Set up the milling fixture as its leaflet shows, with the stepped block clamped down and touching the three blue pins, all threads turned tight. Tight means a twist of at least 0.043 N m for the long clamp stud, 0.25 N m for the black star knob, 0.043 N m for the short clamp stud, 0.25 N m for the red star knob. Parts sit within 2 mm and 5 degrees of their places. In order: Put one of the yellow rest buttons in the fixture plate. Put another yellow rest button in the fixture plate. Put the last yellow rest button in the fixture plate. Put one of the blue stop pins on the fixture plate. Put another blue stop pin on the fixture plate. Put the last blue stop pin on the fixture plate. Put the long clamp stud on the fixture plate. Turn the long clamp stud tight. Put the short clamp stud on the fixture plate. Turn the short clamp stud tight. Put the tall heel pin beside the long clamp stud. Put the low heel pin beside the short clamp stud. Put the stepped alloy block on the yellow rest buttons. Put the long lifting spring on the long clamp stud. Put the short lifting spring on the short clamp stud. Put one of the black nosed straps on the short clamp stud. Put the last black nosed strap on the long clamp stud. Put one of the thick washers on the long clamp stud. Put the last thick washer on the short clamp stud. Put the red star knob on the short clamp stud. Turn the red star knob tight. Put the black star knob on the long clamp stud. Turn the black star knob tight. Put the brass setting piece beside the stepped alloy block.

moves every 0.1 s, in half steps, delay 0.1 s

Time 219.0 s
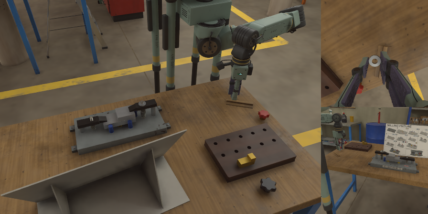C540 R567665462501600500516500599025e636614524

R388478471501488502500e457492370
R388478471499488503500e448498372
R388478471498490501500e437496377
R389478473498490501500e428494388
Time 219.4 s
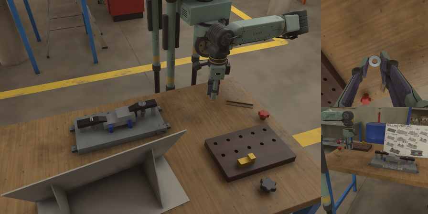C540 R544660456500600500507500600025e626609498

R388478471501488502500e419498392
R388476471501488502500e412496401
R390476470498490501500e408490416
R388478471498490501500e401500419
